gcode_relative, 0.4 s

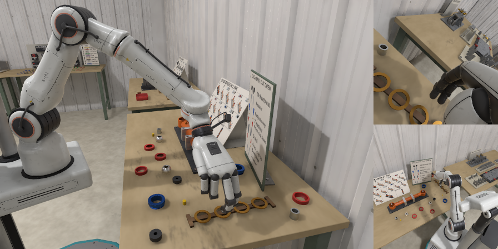R 495 -457 70, -1 0 -100, -16 -99 0, 60, tips 21 26 176, 34 107 178, 9 108 178, -14 57 94, -30 56 84. Base. Camera 116 -902 549, 48 79 -38, 85 -53 -3

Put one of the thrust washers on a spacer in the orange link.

G91 G1 X6.7 Y-6.2 Z-17.5 A0.0 B0.0 C0.0 S49.7
M100 (thumb) -0.1 5.6 -0.3
M100 (index) 0.0 -6.2 0.0
M100 (middle) 0.0 -6.3 0.0
